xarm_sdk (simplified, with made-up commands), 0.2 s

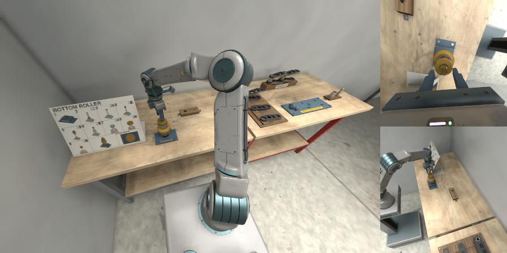R 541 179 201, -1 0 -100, -95 -32 1, 45. Base. Camera 0 132 699, 64 -15 -75, -23 -97 0
arm.set_servo_cartesian([541.5, 178.6, 201.1, 179.6, 0.3, -71.6])
arm.set_gripper_position(344)
base.move(0.0, 0.0, 0.0)

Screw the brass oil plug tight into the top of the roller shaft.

arm.set_servo_cartesian([541.5, 178.6, 239.3, 179.5, 0.4, -71.7])
